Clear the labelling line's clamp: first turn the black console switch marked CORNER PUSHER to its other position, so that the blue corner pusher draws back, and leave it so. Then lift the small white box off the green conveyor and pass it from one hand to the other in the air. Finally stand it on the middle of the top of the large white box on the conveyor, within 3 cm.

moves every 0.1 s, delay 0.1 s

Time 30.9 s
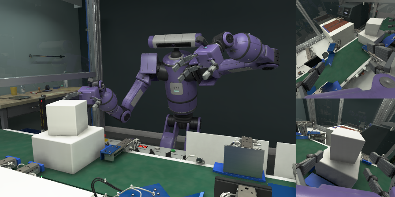C510 R424551494489529405401499511128e455590612 L540516460434557451440500580128e653500531

R502494519e497502512
R501498508
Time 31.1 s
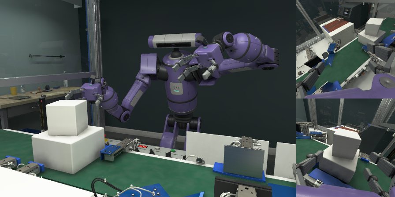C510 R424549499489529405401499511128e455591614 L540516460434557451440500580128e653500531

hold
R500500500
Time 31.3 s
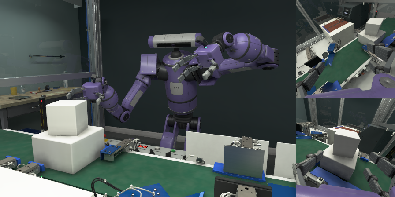C510 R424549501489529405401499511128e454591615 L540516460434557451440500580128e653500531

hold
hold
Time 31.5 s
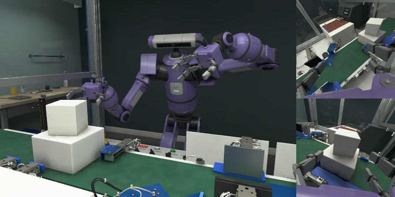C510 R424549501490529405401499511128e454591615 L540516460434557451440500580128e653500531

hold
hold
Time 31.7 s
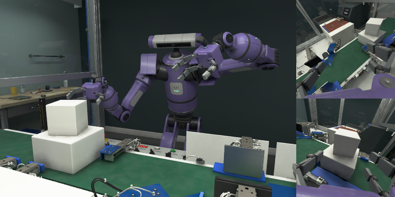C510 R424549501490529405401499511128e454591615 L540516460434557451440500580128e653500531

hold
hold
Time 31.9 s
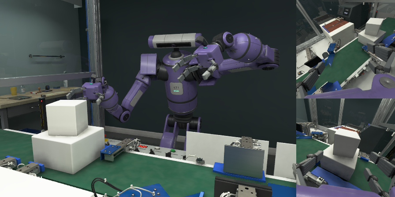C510 R424549501490529405401499511128e454591615 L540516460434557451440500580128e653500531

hold
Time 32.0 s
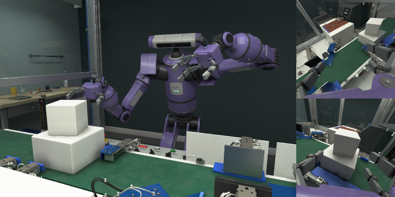C510 R424549501490529405401499511128e454591615 L540516460434557451440500580128e653500531

hold
hold
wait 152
done
